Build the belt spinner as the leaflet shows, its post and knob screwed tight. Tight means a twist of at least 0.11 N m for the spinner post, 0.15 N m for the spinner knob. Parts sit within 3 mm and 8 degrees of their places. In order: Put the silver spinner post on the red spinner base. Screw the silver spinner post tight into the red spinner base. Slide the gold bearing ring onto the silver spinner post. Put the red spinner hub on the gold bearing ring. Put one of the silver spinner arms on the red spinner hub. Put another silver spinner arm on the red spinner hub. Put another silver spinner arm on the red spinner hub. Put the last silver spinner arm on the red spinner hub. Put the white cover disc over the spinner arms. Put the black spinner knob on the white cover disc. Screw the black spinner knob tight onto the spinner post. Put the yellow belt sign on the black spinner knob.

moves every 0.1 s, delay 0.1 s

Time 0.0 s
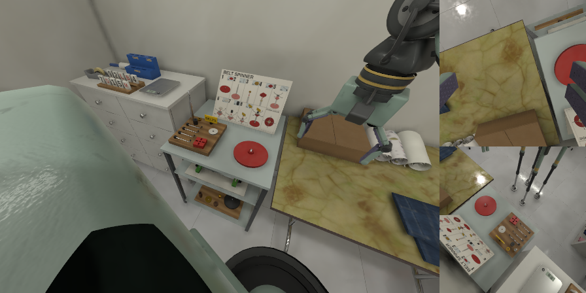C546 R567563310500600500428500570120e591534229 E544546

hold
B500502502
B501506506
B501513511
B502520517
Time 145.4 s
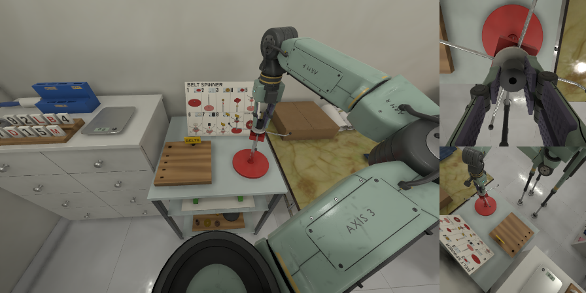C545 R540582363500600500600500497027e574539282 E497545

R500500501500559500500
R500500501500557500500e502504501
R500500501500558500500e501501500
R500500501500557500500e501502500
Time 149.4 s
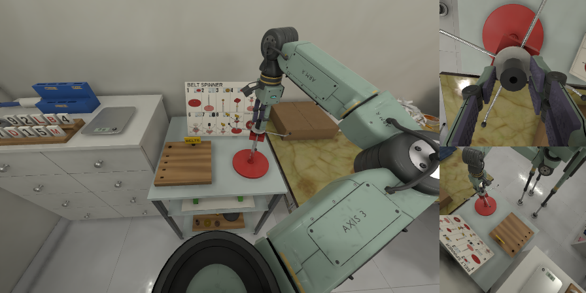C545 R540582363500600500472500596040e576548285 E497545

R500500500500443500500
R500500500500443500500e500499500
R501500500500445500500
R500499500500456500500e500502501
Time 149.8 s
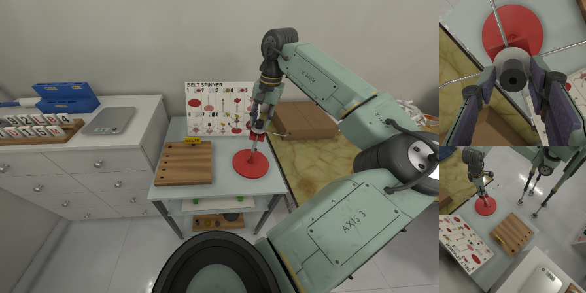C546 R540583363500600500411500546040e576549285 E497545

R500500500500469500460
R500500501500483500500
R500500500500492500500
R500500500
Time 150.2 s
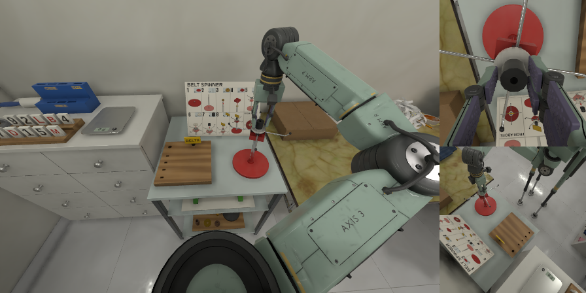C545 R540582363500600500400500507033e576550286 E497545

R500500500500502500500
R500500500500513500500
R500500500500526500500
R500500500500540500500
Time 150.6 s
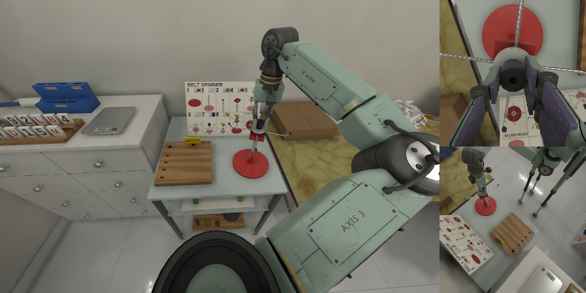C545 R540582363500600500402500518027e576550286 E497545

R500500500500551500500
R500500500500556500500
R500500500500558500500e495481492
R500501500500557500500
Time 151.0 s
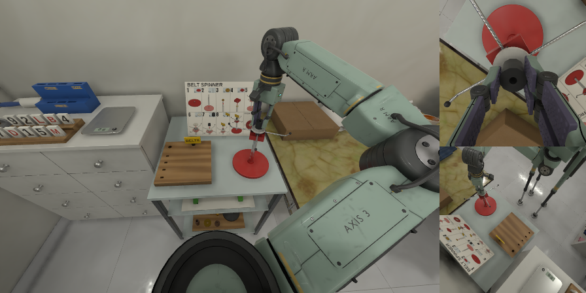C545 R540582363500600500438500578027e575545284 E497545

R500501500500559500500
R500501500500558500500e499495498
R500501500500558500500e500500500
R500501500500558500500e501504502
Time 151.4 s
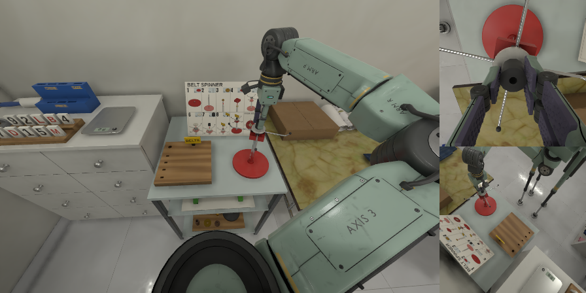C545 R540582363500600500516500599027e574539281 E497545

R500501500500557500500
R500500500500558500500e500500501
R500500500500559500500e500499501
R500500501499558500500e501504503
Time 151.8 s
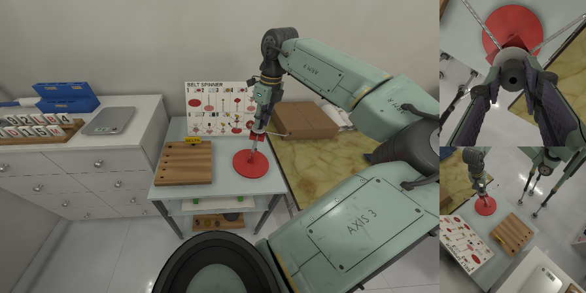C545 R540582363500600500583500555027e574539281 E497545

R500500501500558500500e499499501
R500500501500558500500e501504502
R500501501500558500500
R500500501500558500500e500500500
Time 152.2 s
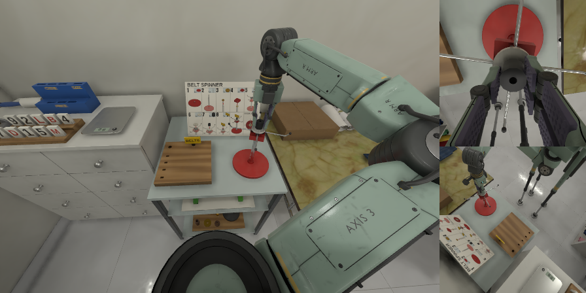C545 R539583363500600500597500477027e574539282 E497545

R501501501500559500500e500500500
R501501501500558500500e501503501
R501501501500558500500e500500500
R501500501500557500500e501502500
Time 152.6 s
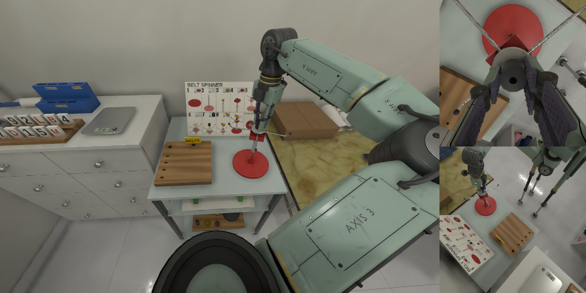C545 R540583364500600500548500412027e574539282 E497545

R501500500500557500500e500501500
R501500500500558500500
R501500500500556500500e499498499
R501500500500545500500
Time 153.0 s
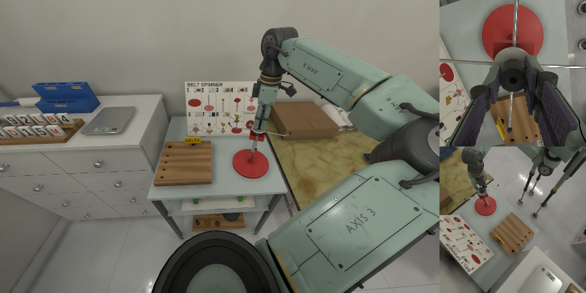C545 R540582363500600500469500405027e573538282 E497545

R501500500500531500500e500500500
R501500500500516500500
hold
hold
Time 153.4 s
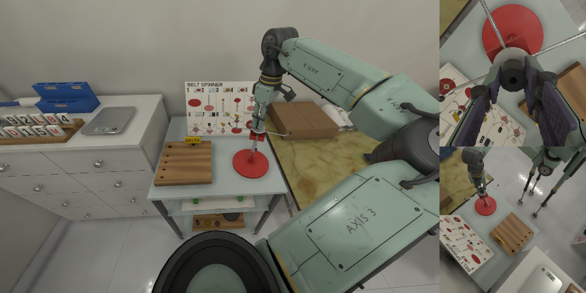C545 R540582363500600500436500423027e573538281 E497545

R500500500500500500512
R501500500500499500500
R501500500500498500500
R500500500500495500500
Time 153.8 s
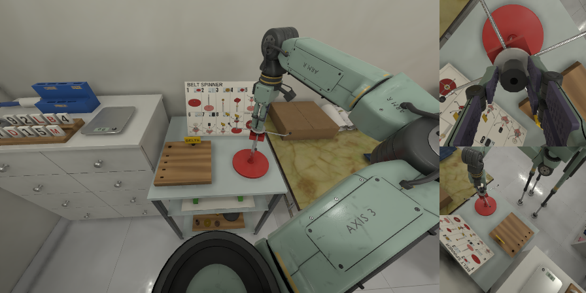C545 R540582363500600500436500423038e573538281 E497545

R499500500500485500500
R499500500500473500500
R500500500500460500500
R500500500500449500500
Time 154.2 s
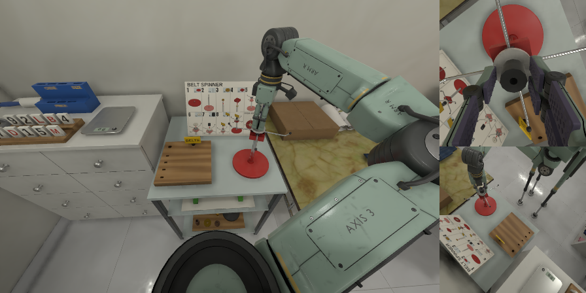C545 R540582363500600500459500409039e574540282 E497545

R500500500500444500500
R499500500500443500500
R499500500500444500500
R499501500500442500500e501505503
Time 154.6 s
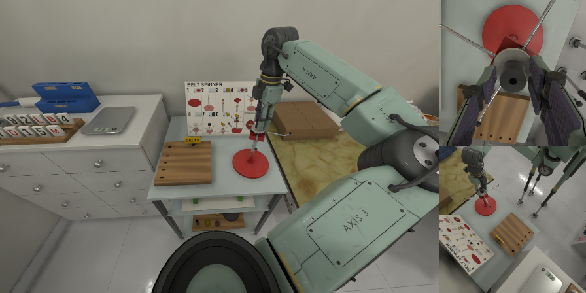C545 R540582363500600500536500407039e576546284 E497545

R500501500500443500500
R500500500500444500500e501503501
R500500500500443500500e500498499
R500500500500443500500
